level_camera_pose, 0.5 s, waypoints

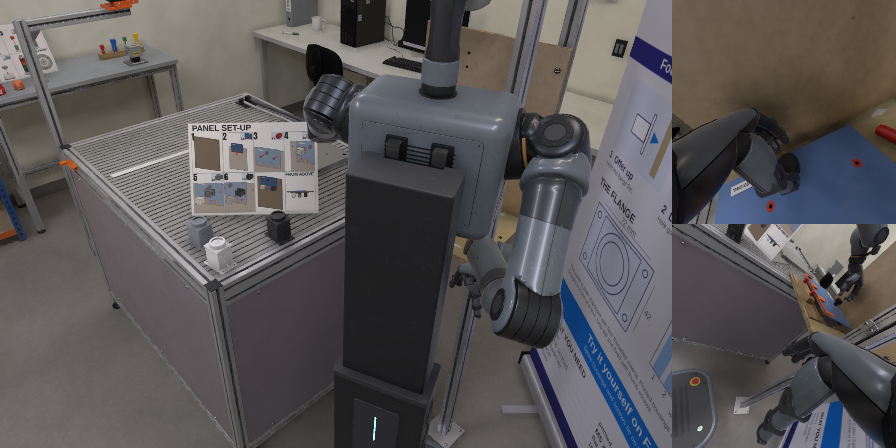R 341 912 973, 1 100 -1, -26 1 96, 96, tips 17 -13 122, 29 106 123, 6 107 125, -18 107 121. L 319 841 1529, 22 95 -21, -68 0 -74, 45, tips 17 -18 123, 27 -80 125, 6 -79 124, -13 -40 65. Base. Camera 1854, 0 57 82, 100 0 0
R585728493501600499474501596096t500500500i500500500m500500500r500500500 L580710632522595479432500426045t500500500i500500500m500500500r500500500 B500500500

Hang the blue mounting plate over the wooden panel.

L580718633522595479432500426051t500504500i500499500m500498500r500500501
